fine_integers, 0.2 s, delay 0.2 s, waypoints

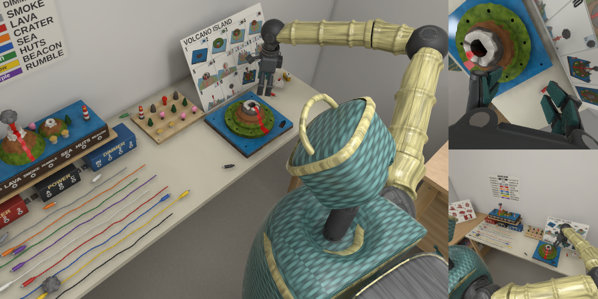R 758 -380 131, -1 1 -100, 79 -61 -1, 84. Base. Camera -184 469 1204, 52 -39 -76, -53 -85 6
75786,-37993,13150,-28104,-13870,51,8410,0,0,0

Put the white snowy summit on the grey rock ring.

78683,-43357,11332,-25809,-17894,111,6814,10,0,2
